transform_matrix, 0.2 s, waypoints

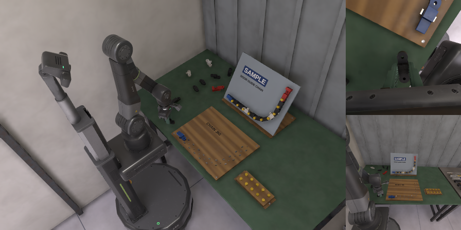R 265 -31 62, 0 1 -100, -86 -52 -1, 21. Base. Camera -203 -1047 1393, 29 59 -76, 80 -59 -15
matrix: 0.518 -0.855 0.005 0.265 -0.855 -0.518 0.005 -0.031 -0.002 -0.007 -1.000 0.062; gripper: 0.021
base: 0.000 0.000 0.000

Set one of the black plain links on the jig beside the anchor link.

matrix: 0.402 -0.916 -0.003 0.265 -0.916 -0.402 0.005 -0.069 -0.005 0.001 -1.000 0.074; gripper: 0.012
